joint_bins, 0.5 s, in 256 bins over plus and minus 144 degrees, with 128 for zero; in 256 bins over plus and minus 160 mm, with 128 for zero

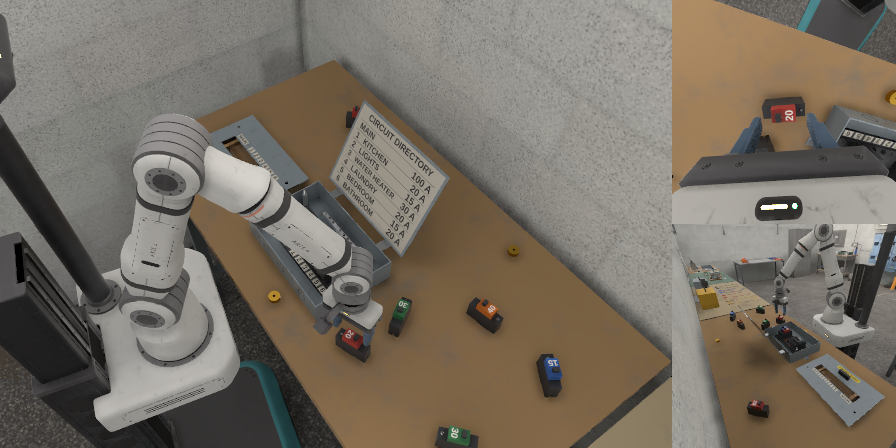R joints 26 14 129 0 37 121, 405 -167 946, 0 0 -100, -54 84 0, 64. Torso joints 492. Base. Camera 185 -679 2019, 22 57 -79, 93 -38 -2

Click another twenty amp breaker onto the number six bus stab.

128 132 129 128 123 128 65 128 128 128 128
